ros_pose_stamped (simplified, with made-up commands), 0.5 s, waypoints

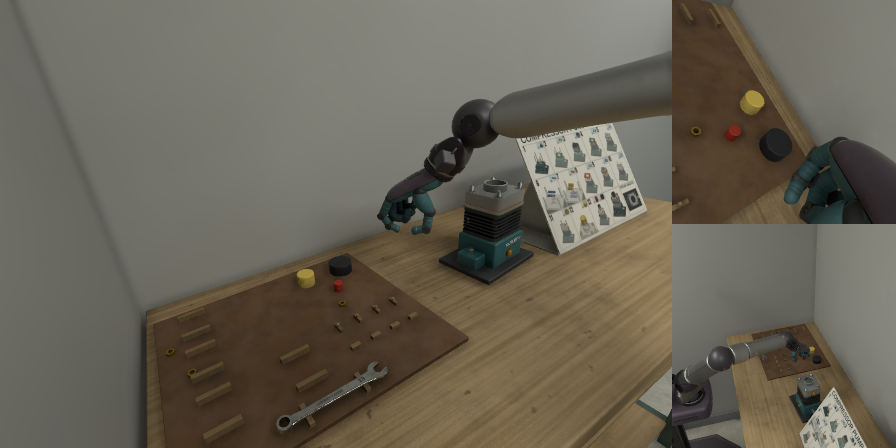R 642 42 128, 0 0 -100, 84 54 0, 12, tips 17 28 107, 17 66 108, 6 44 74, -10 40 66, -22 39 60. Base. Camera 183 429 417, 82 -42 -40, -48 -87 -9
pose: {position: {x: 0.6425, y: 0.0418, z: 0.1283}, orientation: {x: -0.480, y: -0.877, z: 0.002, w: 0.000}}
gripper: {position: 0.0116}
thumb: {thumb_x: 0.0172, thumb_y: 0.0280, thumb_z: 0.1067}
index: {index_x: 0.0173, index_y: 0.0656, index_z: 0.1081}
middle: {middle_x: 0.0065, middle_y: 0.0437, middle_z: 0.0741}
ring: {ring_x: -0.0097, ring_y: 0.0400, ring_z: 0.0660}
little: {little_x: -0.0215, little_y: 0.0389, little_z: 0.0596}
base: {forward: 0.0000, left: 0.0000, turn_left: 0.000}

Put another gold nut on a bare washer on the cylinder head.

pose: {position: {x: 0.6408, y: 0.1828, z: 0.0694}, orientation: {x: -0.484, y: -0.875, z: -0.002, w: -0.001}}
gripper: {position: 0.0115}
thumb: {thumb_x: 0.0172, thumb_y: 0.0278, thumb_z: 0.1067}
index: {index_x: 0.0172, index_y: 0.0657, index_z: 0.1081}
middle: {middle_x: 0.0064, middle_y: 0.0437, middle_z: 0.0742}
ring: {ring_x: -0.0098, ring_y: 0.0404, ring_z: 0.0654}
little: {little_x: -0.0213, little_y: 0.0395, little_z: 0.0591}
base: {forward: 0.0000, left: 0.0001, turn_left: 0.000}
